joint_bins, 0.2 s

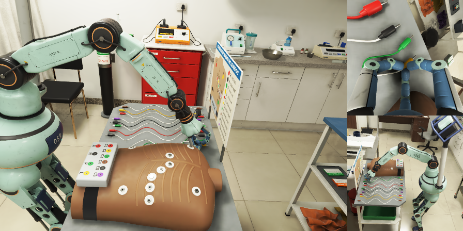R joints 1 56 77 1 12 59, 714 -8 6, 50 0 -87, 43 -87 25, 7, tips 0 -12 133, 11 6 132, -8 6 133. Torso joints 303. Base. Camera 538 -828 631, 5 86 -50, 100 -2 6

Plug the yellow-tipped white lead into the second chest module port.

128 127 129 128 128 128 0 128 130 126 126 126 126 131 127 126 128 128 128 128
